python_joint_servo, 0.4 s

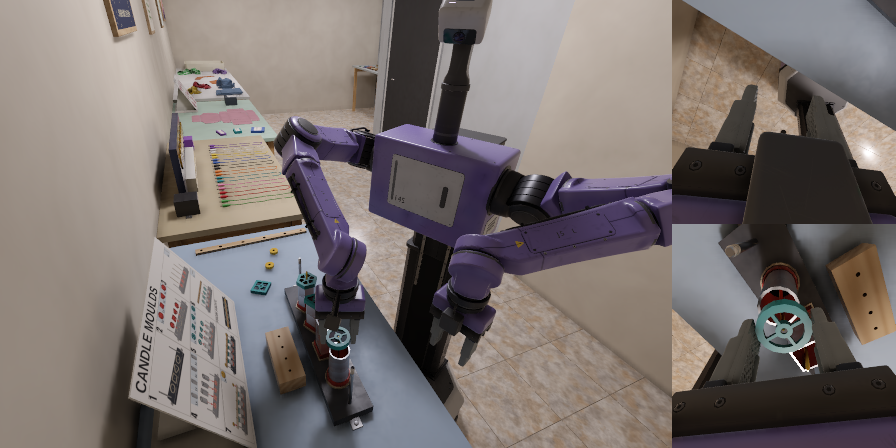R joints 111 3 60 79 95 80 0, 502 42 150, 0 0 -100, 68 -73 0, 52. L joints 146 54 31 128 -48 -79 70, 399 239 187, 0 0 -100, -10 -99 0, 51. Torso joints 767. Base. Camera 872 341 718, -65 -55 -52, -66 75 3
right.servo_j([1.936, 0.045, 1.048, 1.382, 1.662, 1.399, -0.005])
right.gripper.move(0.052)
left.servo_j([2.553, 0.949, 0.544, 2.232, -0.840, -1.374, 1.217])
left.gripper.move(0.051)
torso.move(0.767)
base.move(0.000, 0.000, 0.000)

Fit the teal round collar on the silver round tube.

right.servo_j([1.878, 0.006, 1.033, 1.328, 1.648, 1.366, 0.005])
right.gripper.move(0.046)
left.servo_j([2.554, 0.949, 0.544, 2.234, -0.840, -1.373, 1.219])
